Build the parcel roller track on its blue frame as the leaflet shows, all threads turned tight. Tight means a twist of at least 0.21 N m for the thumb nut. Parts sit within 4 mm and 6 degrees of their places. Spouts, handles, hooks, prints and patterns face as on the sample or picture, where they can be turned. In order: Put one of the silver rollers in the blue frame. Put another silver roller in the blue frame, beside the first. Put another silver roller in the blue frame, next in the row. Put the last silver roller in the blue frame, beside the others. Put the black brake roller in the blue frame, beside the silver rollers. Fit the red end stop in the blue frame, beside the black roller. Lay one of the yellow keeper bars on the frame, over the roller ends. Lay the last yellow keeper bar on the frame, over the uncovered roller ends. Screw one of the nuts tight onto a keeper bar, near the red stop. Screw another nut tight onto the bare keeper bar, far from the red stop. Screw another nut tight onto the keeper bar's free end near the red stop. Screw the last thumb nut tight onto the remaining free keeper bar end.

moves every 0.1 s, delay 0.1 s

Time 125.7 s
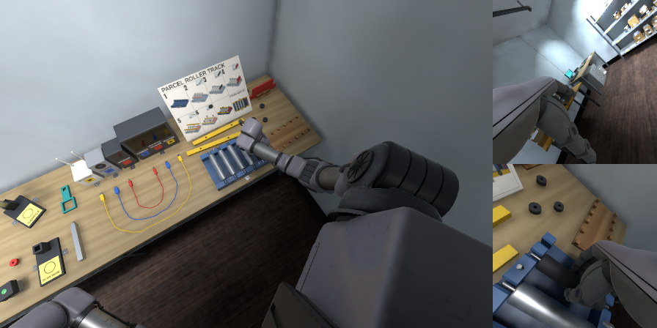C568 R513725363471594481580534549027t515525624i522568625m505568625r488542556l472540551e560653299 L381662163504589455536541584096t515512623i526395624m505394625r484394622l460398603e462649177 E440568

hold
Rt500501500i500501500m500501500
Rt500499500i500501500m500501500
Rt500497500i500503500m500503500
hold
Rm500503500r500499502l500499502
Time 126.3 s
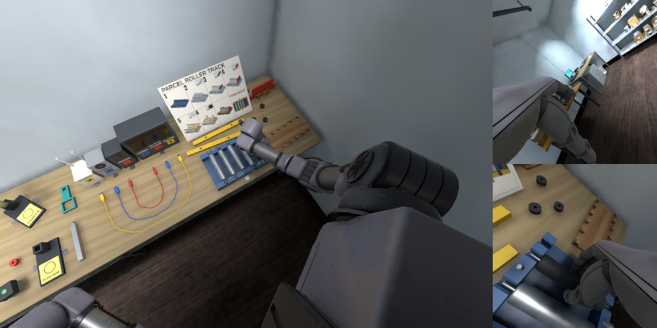C568 R513725363471594481580534549033t515522624i523570625m505570626r488542556l472540551e560653299 L381662163504589455536541584096t515512623i526395624m505394625r484394622l460398603e462649177 E440568

Rr500499505l500499504
R500495500i500501500r500498506l500499506
R500486500r500499506l500499505
R500472503500497499500r500499504l500499504
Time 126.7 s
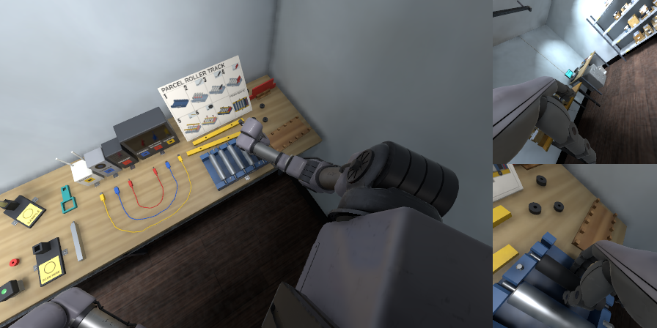C568 R513725363471594481580534549037t515521624i523572625m505573626r489541561l473538555e560653299 L381662163504589455536541584096t515512623i526395624m505394625r484394622l460398603e462649177 E440568

R501460508499493498500r500500503
R501458515498486495500
R501465524497478492500l500500501
R500477529498472490500
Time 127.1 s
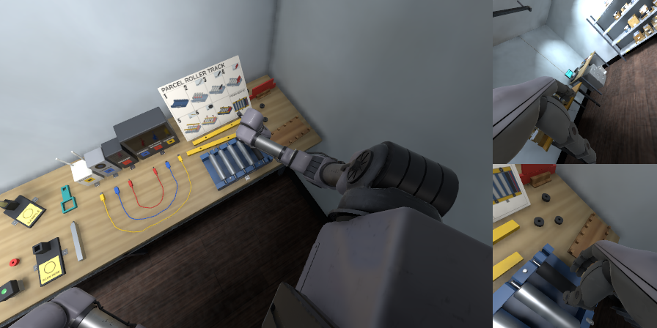C568 R514710366477595478576532556037t515521624i523573625m505573626r489540566l473537559e564651303 L382662163504589455536541584096t515512623i526395624m505394625r484394622l460398603e462649177 E440568

R500487530499470489500
R500493529500470489500
R500497528501470489500
R501499528502469489500
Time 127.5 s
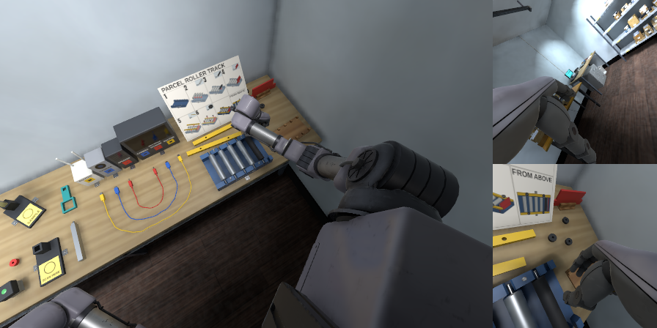C568 R515703378502596471551524583037t515521624i523573625m505573626r489540566l473537559e557648310 L381662163504589455536541584096t515512623i526395624m505394625r484394622l460398603e462649177 E440568

R501501527503469489500
R501502526505471490500
R501501525506472491500
R501501521505475493500
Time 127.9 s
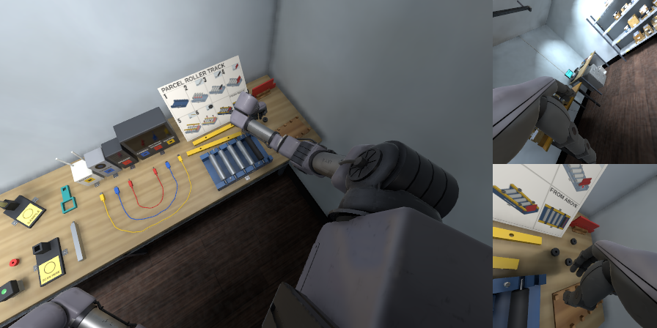C568 R516703390528594481514515598037t515521624i523573625m505573626r489540566l473537559e553646312 L381662163504589455536541584096t515512623i526395624m505394625r484394622l460398603e462649177 E440568

R501501516504481495500
R501502509503488497500
R501501503502495499500
hold
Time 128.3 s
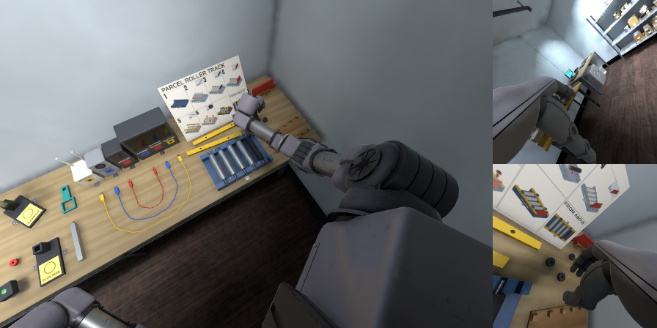C568 R517703397539592496487510599037t515521624i523573625m505573626r489540566l473537559e554646313 L381662163504589455536541584096t515512623i526395624m505394625r484394622l460398603e462649177 E440568

hold
hold
B501496500
B504488500
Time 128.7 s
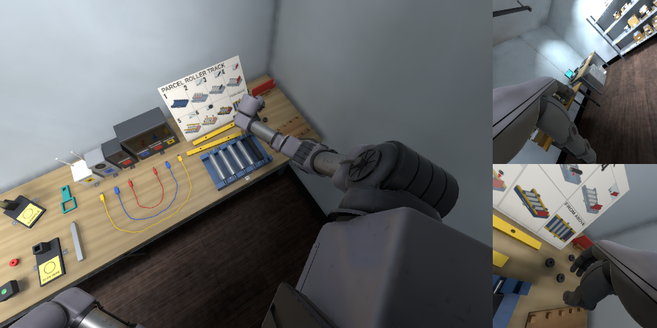C568 R517703398539592497486509599037t515521624i523573625m505573626r489540566l473537559e555646313 L381662163504589455536541584096t515512623i526395624m505394625r484394622l460398603e462649177 E440568

R500499502 B509475500
B515462500
B519451500
B522444500
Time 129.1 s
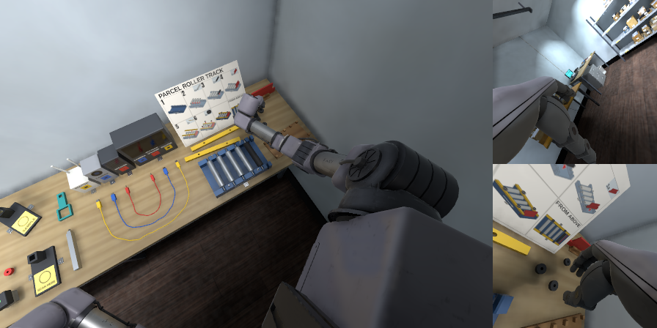C568 R512699400539592497486509599037t515521624i523573625m505573626r489540566l473537559e549641313 L376657165504589455536541584096t515512623i526395624m505394625r484394622l460398603e457644177 E440568

B522441500
B523441500
B522444500
B519451500
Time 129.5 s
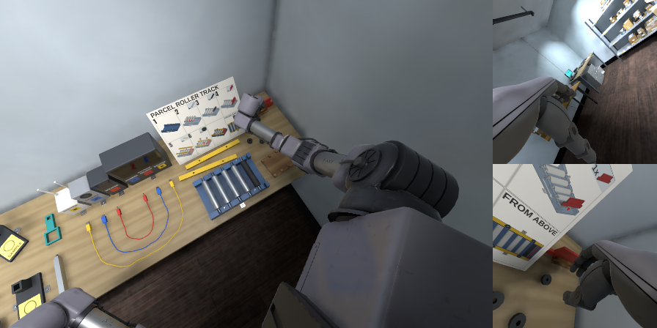C568 R515697403539592498486509599037t515521624i523573625m505573626r489540566l473537559e552640315 L379656168504589455536541584096t515512623i526395624m505394625r484394622l460398603e460642179 E440568

B515461500
B511472500
B506486500
hold
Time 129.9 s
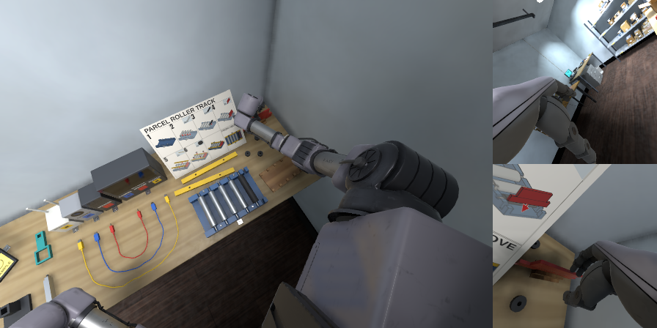C568 R514699400539592498486509599037t515521624i523573625m505573626r489540566l473537559e551642314 L378658165504589455536541584096t515512623i526395624m505394625r484394622l460398603e459644178 E440568

hold
hold
hold
hold
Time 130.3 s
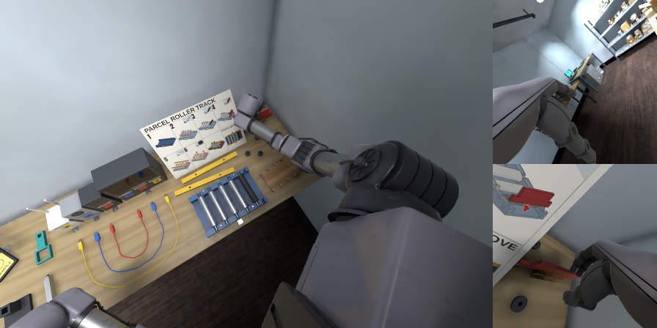C569 R514699399539592497486509599037t515521624i523573625m505573626r489540566l473537559e551642314 L378658164504589455536541584096t515512623i526395624m505394625r484394622l460398603e459644179 E440568

hold
R500500501501497499500
R499499504502494498500
R499499506503490498500
R499499508503487497500
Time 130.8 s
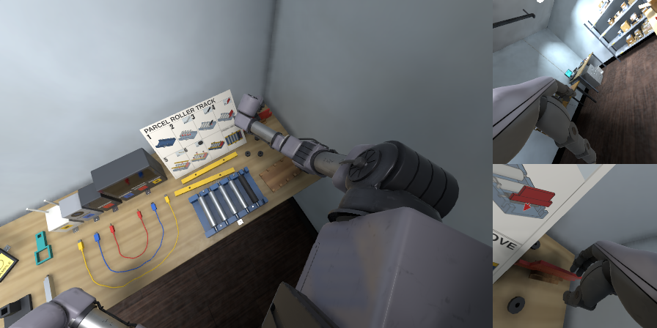C568 R514699400541591500482508598037t515521624i523573625m505573626r489540566l473537559e551642314 L378658164504589455536541584096t515512623i526395624m505394625r484394622l460398603e459644178 E440568

R499500509504485496500
R499502509505484497500
R499505509505484497500
R500507508505485497500
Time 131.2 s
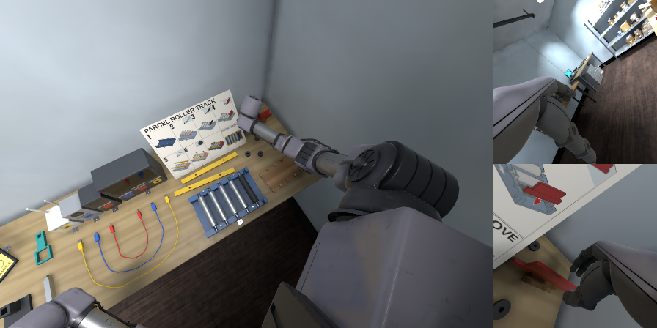C568 R513699404543589516460503591037t515521624i523573625m505573626r489540566l473537559e555642313 L378658164504589455536541584096t515512623i526395624m505394625r484394622l460398603e459644178 E440568

R500509506503489499500
R500511503502493499500
R500508502501496500500
R499504501
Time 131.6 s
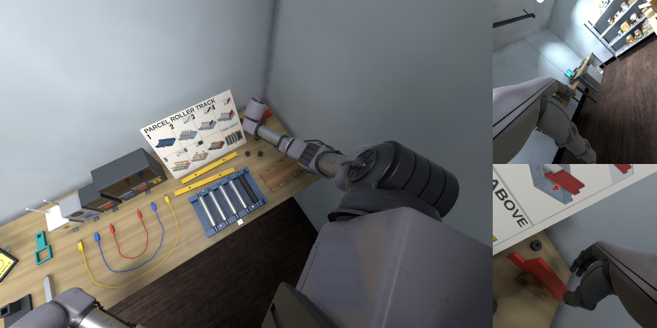C568 R513702407543587525448501585037t515521624i523573625m505573626r489540566l473537559e556643313 L378658164504589455536541584096t515512623i526395624m505394625r484394622l460398603e459644178 E440568

hold
hold
R500500500
hold
hold
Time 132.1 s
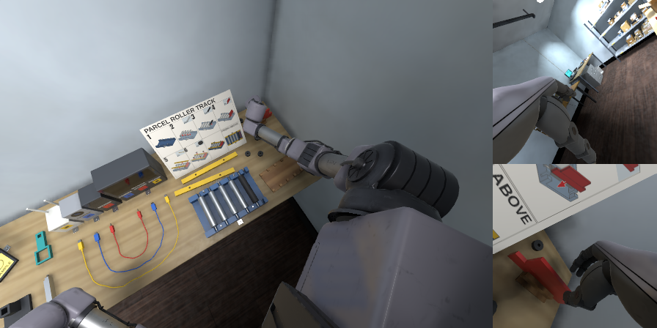C568 R513703407542587526447500585037t515521624i523573625m505573626r489540566l473537559e555643313 L378658164504589455536541584096t515512623i526395624m505394625r484394622l460398603e459644178 E440568

hold
hold
R499500499
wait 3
R501506501501499500500t500502500m500498500
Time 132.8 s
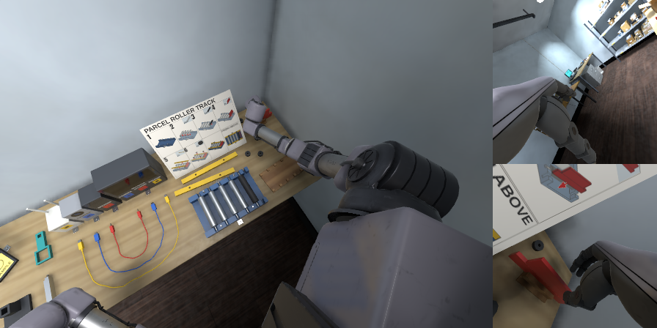C568 R513703407542587526447500585037t515521624i523573625m505573626r489540566l473537559e555643313 L378658164504589455536541584096t515512623i526395624m505394625r484394622l460398603e459644178 E440568

R502513501501498500500t500505500i500496500m500494500
R502517500
R501517500500499500500t500504500i500496500
R500516500t500501500i500501500
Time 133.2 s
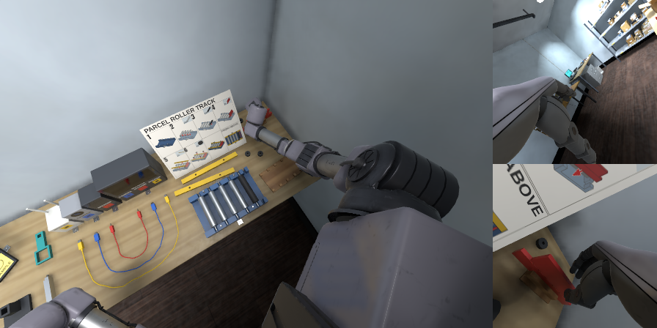C568 R513708407542587528445500584028t515525624i522569625m505567626r489540566l473537559e554643312 L378658164504589455536541584096t515512623i526395624m505394625r484394622l460398603e459644178 E440568

R500514500t501506499i500498500m500496499r500500499l500500499
R500508500t500501500i500500501m500499500r500500501l500500501
R500503500t500501500i500500501m500499500l500500501
Rt500499500i500498500m500501500r500500501
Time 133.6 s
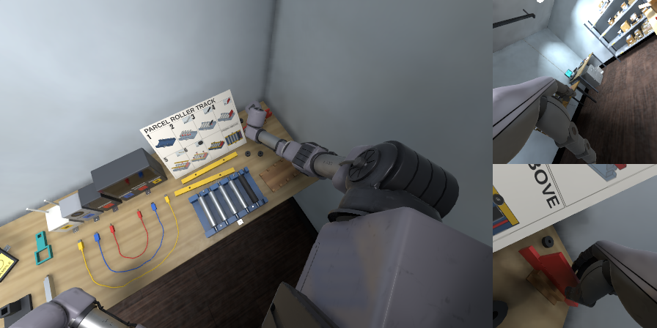C568 R513713407542587528445500583024t515528624i522569626m505565625r489540566l473537560e551643312 L378658164504589455536541584096t515512623i526395624m505394625r484394622l460398603e459644178 E440568

Rt500499500m500501500
Rt500501500i500497499m500498500l500500499
Rt500503500i499494500m500495500
Rt500504500i500495500m500495500
Ri500495500m500495500
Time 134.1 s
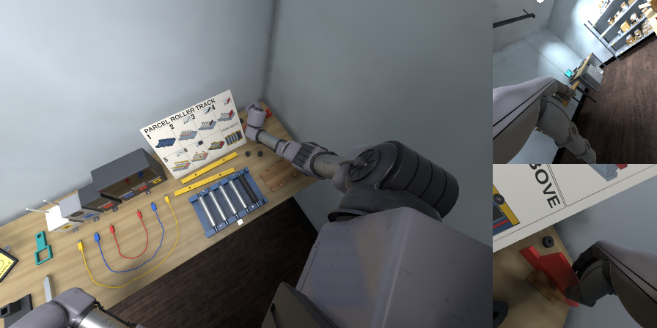C568 R513713407541587528445500583018t515530624i522563625m505562625r489540566l473537559e551643312 L378658164504589455536541584096t515512623i526395624m505394625r484394622l460398603e459644178 E440568

Rt500503500i499495500m500495500
Rt500503500i500495500m500495500
Rt500503500i500495500m500495500
Rt500503501i499494500m500495500
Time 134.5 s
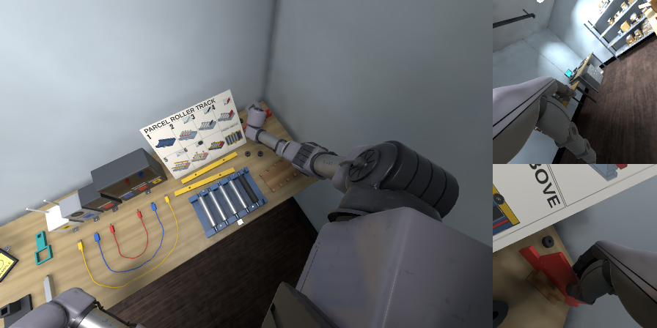C568 R513713407542587528445500583008t515533624i521557625m505556625r489540566l473537559e551643312 L378658164504589455536541584096t515512623i526395624m505394625r484394622l460398603e459644178 E440568

Rt500504501i499495500m500495500
Rt500503499i500499499m500498499
Rt501509496i500498498m500497497r500500498l500500499
Rt501514494i500495497m500495496r500500497l500500497
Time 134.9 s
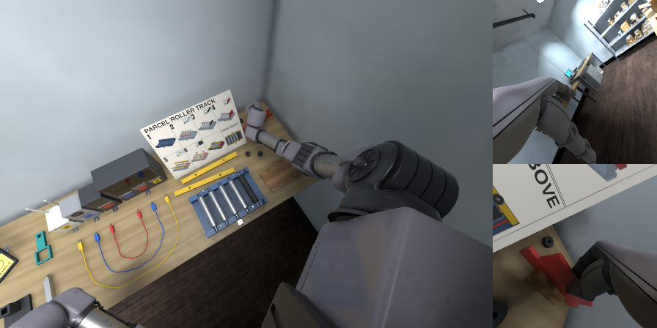C568 R513713407542587528445500583005t515534625i521554625m505554626r489540566l473537559e551643312 L378658164504589455536541584096t515512623i526395624m505394625r484394622l460398603e459644178 E440568

R500498500t501514495i500494498m500494497r500500497
R499491500i499493498m500493497r500500497l500500498
R500481501r500500497l500500498
R500469500r500500497l500500498
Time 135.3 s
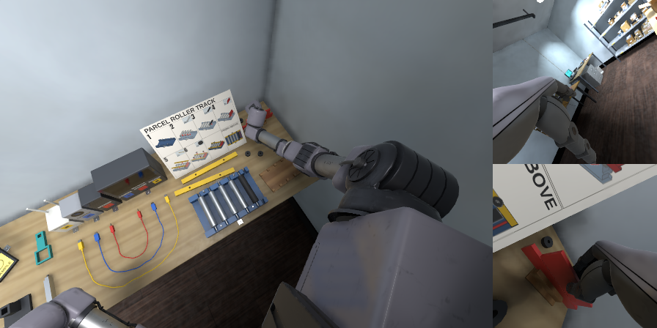C569 R513711407541587528445500583003t515536624i521554625m505554625r489540562l473537556e552643312 L378658164504589455536541584096t515512623i526395624m505394625r484394622l460398603e459644179 E440568

R500459497500498500500r500500497l500500498
R499455486500493500500
R499458474500488499500r500501497l500501498
R499470459499482499500
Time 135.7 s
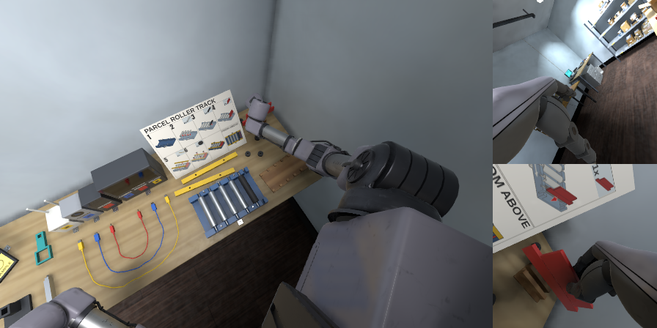C568 R513692402539586532437499578003t515536624i521554625m505553625r488541558l473538553e567642311 L378658164504589455536541584096t515512623i526395624m505394625r484394622l460398603e459644178 E440568

R498484450499478500500
R498493445499476500500r500501499l500501499
R498498445500475500500
R498500446500475500500
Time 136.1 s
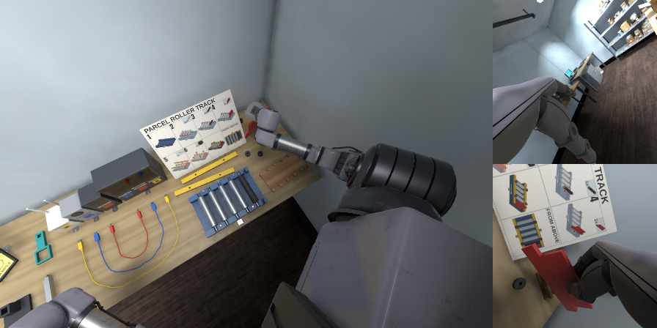C569 R512688383529586542418500557003t515536624i521554625m505553625r488542557l473539552e583641305 L378658164504589455536541584096t515512623i526395624m505394625r484394622l460398603e459644178 E440568

R499501445499475500500r500501499l500501499
R499501445499475500500
R498500445499475500500
R498500444499474500500
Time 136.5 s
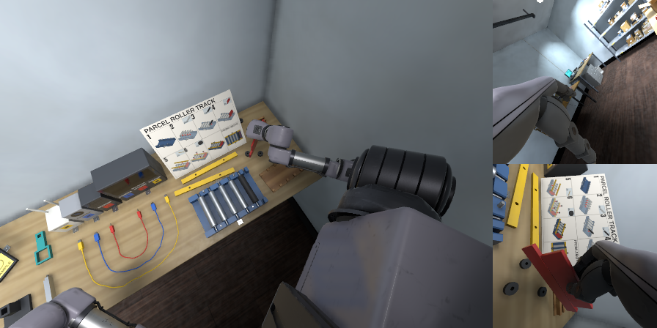C568 R510688360513586549403501524003t515536624i521554625m505553625r488543556l472540551e597637295 L378658164504589455536541584096t515512623i526395624m505394625r484394622l460398603e459644178 E440568

R498501446499475500500
R499501446499475500500
R498501445499474501500
R498502446499474501500
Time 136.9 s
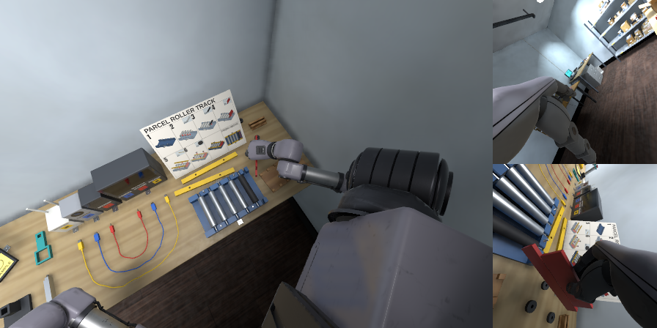C568 R509688338495586550401501488003t515536624i521554625m505553625r488543556l472540551e605635283 L378658164504589455536541584096t515512623i526395624m505394625r484394622l460398603e459644178 E440568

R498506447499475500500
R498515452499478500500
R498524460499481501500
R499526475499488500500
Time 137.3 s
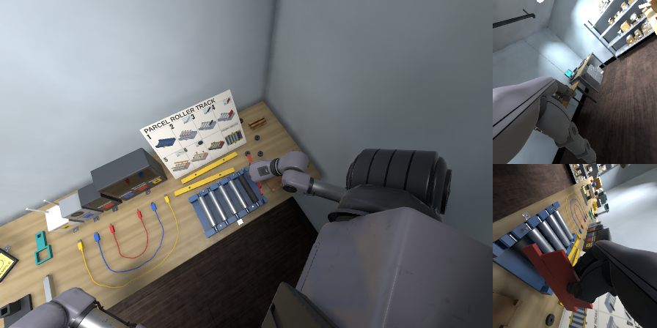C568 R508692317479586546410501456003t515536624i521554625m505553625r488543556l472540551e608634269 L378658164504589455536541584096t515512623i526395624m505394625r484394622l460398603e459644179 E440568

R500522489500494500500
R499514497
R500506499
hold
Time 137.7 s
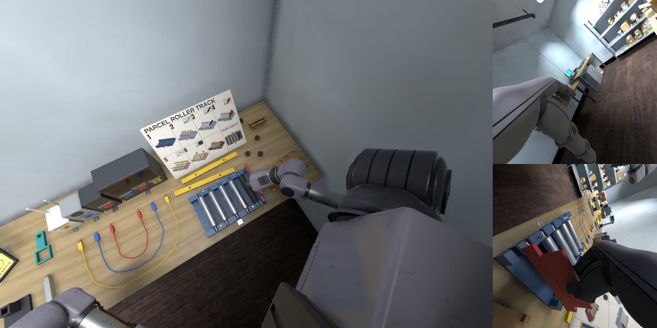C568 R508700312475586544414501449003t515536624i521554625m505553625r488543556l472540551e605636263 L378658164504589455536541584096t515512623i526395624m505394625r484394622l460398603e459644178 E440568

R500501500
hold
hold
R500499500
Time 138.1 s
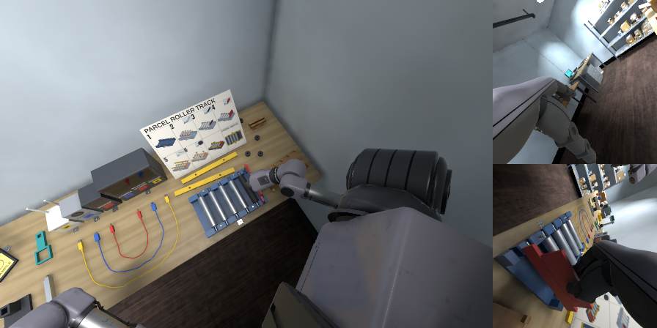C568 R508700312475586544414501449003t515536624i521554625m505553625r488543556l472540551e605636263 L378658164504589455536541584096t515512623i526395624m505394625r484394622l460398603e459644178 E440568

hold
hold
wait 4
R501500499499498500500
R501502498499495501500
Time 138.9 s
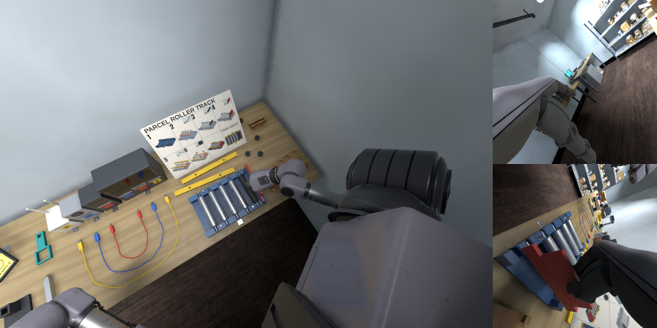C568 R508700312475586543414501449003t515536624i521554625m505553625r488543556l472540551e605636263 L378658164504589455536541584096t515512623i526395624m505394625r484394622l460398603e459644178 E440568

R502504498499494502500
R501505499499496502500
R501505499499497501500
R500505499
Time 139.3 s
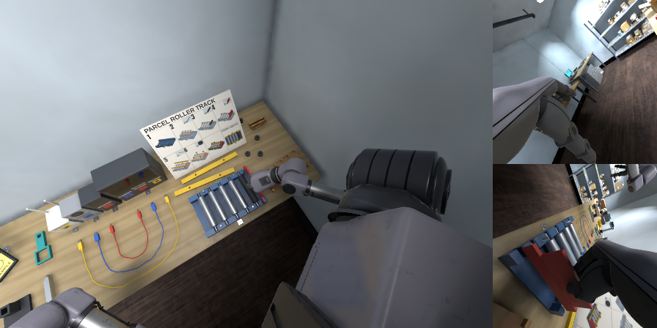C568 R508702311470587540418498443003t515536624i521554625m505553625r488543556l472540551e607635267 L378658164504589455536541584096t515512623i526395624m505394625r484394622l460398603e459644178 E440568

R500505499500498500500
R500505500
R500505500
R500505500
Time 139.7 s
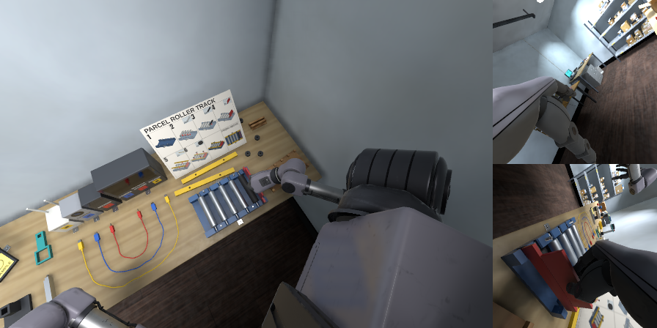C568 R508705311469587539419498441003t515536624i521554625m505553625r488543556l472540551e606635269 L378658164504589455536541584096t515512623i526395624m505394625r484394622l460398603e459644178 E440568

R500506500
R500506500
R500505500
R500505500
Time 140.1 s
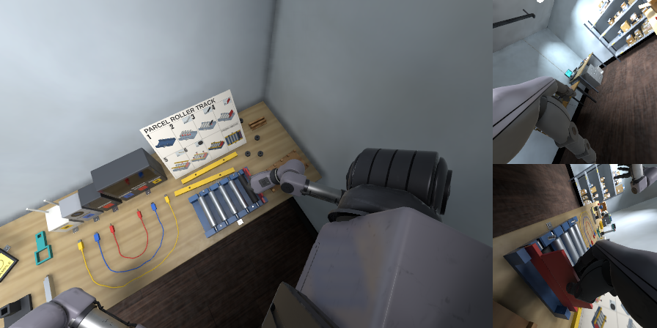C568 R508707311469587539419498441003t515536624i521554625m505553625r488543556l472540551e605636268 L378658164504589455536541584096t515512623i526395624m505394625r484394622l460398603e459644178 E440568

R500505500
R500505500
R500505500
R500506500
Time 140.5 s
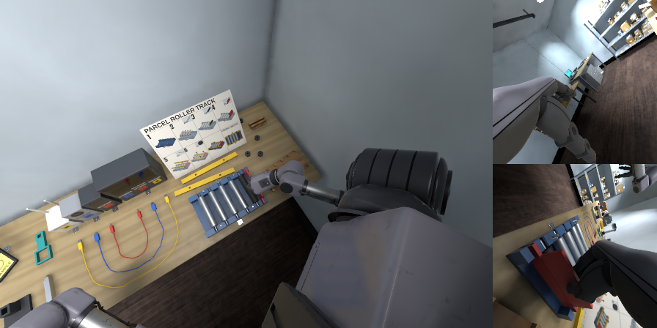C568 R508710311469587539419498441003t515536624i521554625m505553625r488543556l472540551e604637268 L378658164504589455536541584096t515512623i526395624m505394625r484394622l460398603e459644178 E440568

R500506500
R500505500
hold
hold
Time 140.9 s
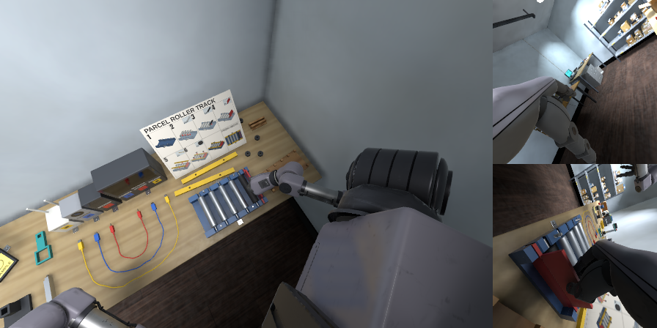C568 R508712311469587539419498441003t515536624i521554625m505553625r488543556l472540551e603638267 L378658164504589455536541584096t515512623i526395624m505394625r484394622l460398603e459644178 E440568

Rt501511496m500495497
Rt500505499i500497499m500498499
Rt500499500i500501500m500501500
hold
Ri500501500m500501500
Rt500499500i500501500m500501500
Rt500498500i500502500m500502500
Rt500494500i501506500m500506500r500499502l500499501
Rt500491500i501511500m500511500r500499505l500499504
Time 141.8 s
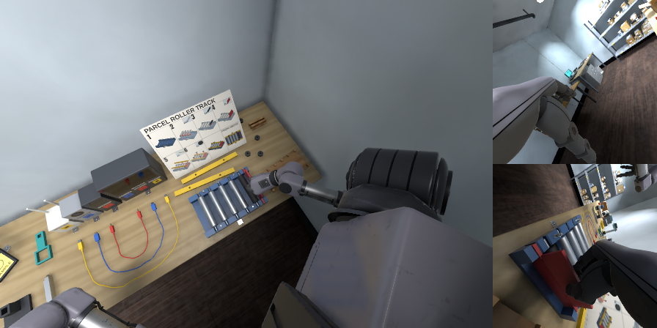C568 R508712311469587539419498441010t515532624i521557626m505556625r488543556l472540551e603638267 L378658164504589455536541584096t515512623i526395624m505394625r484394622l460398603e459644178 E440568

Rt500491500i501511500m500512500r500499505l500499504
Rr500499505l500499505
Rt500499500r500499505l500499504
Rr500499504l500499504
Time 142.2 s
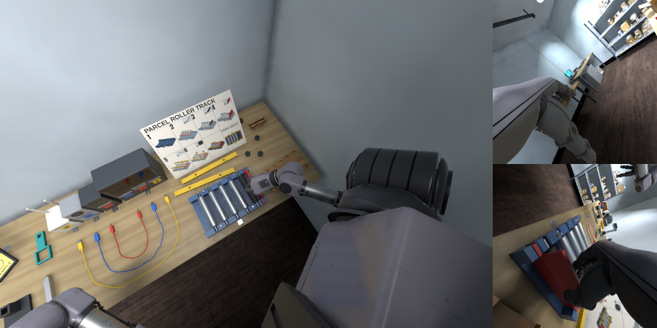C568 R508712311469587539419498441031t515523624i522569626m505569625r489541562l473538556e603638267 L378658164504589455536541584096t515512623i526395624m505394625r484394622l460398603e459644178 E440568

R500494500r500499503
R500484500
R500474503499503500500
R500467508498508499500
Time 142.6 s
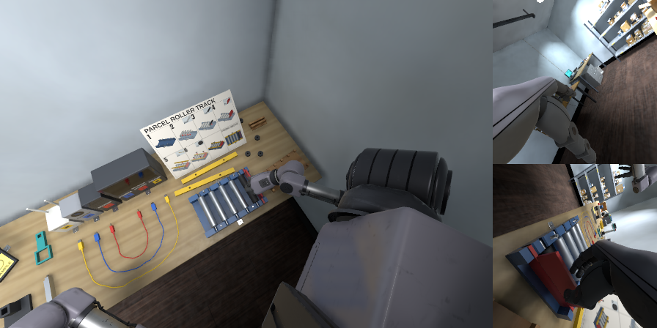C568 R508708311469587539419498441031t515524624i522569626m505569625r489540566l473538559e604637268 L378658164504589455536541584096t515512623i526395624m505394625r484394622l460398603e459644178 E440568

R499471513498513498500
R498481516497516497500
R497489518497518497500
R497493520497519498500
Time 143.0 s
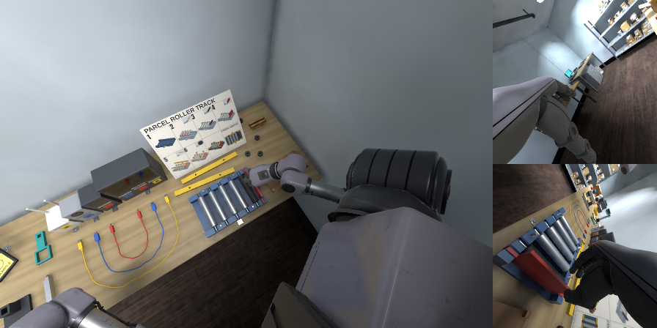C568 R508697316480589540409498458031t515524624i522569626m505569625r489540566l473538559e606635269 L378658164504589455536541584096t515512623i526395624m505394625r484394622l460398603e459644178 E440568

R498497519496518498500
R498498518496518498500
R499499515497515499500
R499500510498511499500
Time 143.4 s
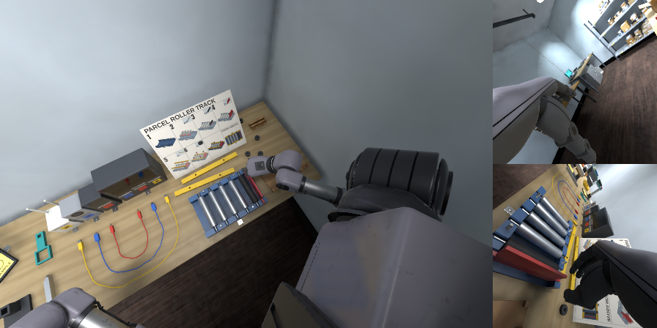C568 R508696324493592539401500483031t515524624i522569626m505569625r489540566l473538559e602638270 L378658164504589455536541584096t515512623i526395624m505394625r484394622l460398603e459644178 E440568

R500500507499507499500
hold
hold
hold
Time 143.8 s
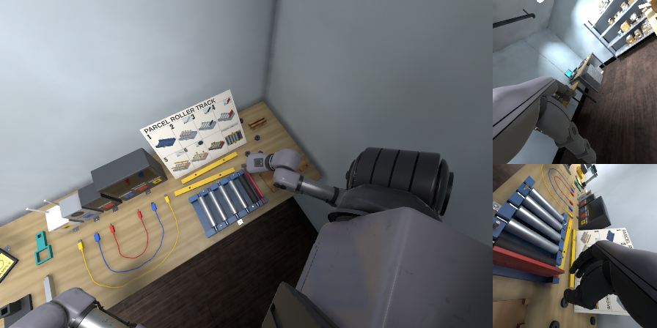C568 R508696326497593538400500491031t515524624i522569626m505569625r489540566l473538559e600640270 L378658164504589455536541584096t515512623i526395624m505394625r484394622l460398603e459644178 E440568

B500502502
B498508512
B494518528
B491528545
B488536559
